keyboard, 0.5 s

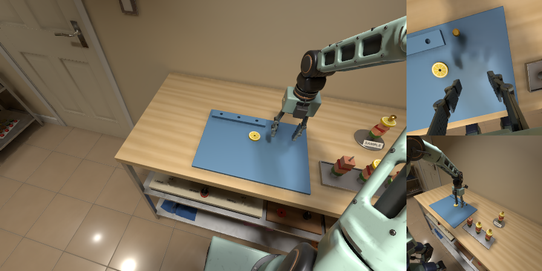R 300 556 457, 1 100 0, 97 -1 -26, 62. Base. Camera 659, 0 78 63, 100 0 0

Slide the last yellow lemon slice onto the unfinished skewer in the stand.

> a74 f39 w50
